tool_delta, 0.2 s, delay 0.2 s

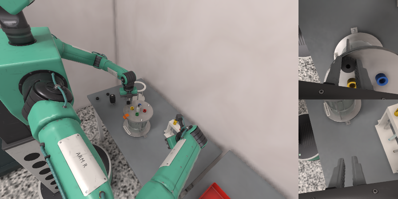R 173 621 388, -24 86 44, 88 0 48, 13. L -67 701 721, 0 100 1, 96 -1 27, 25. Base. Camera 895, 8 67 74, 99 -12 0

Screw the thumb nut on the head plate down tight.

R500500500 L499501501500500535491 B500500500
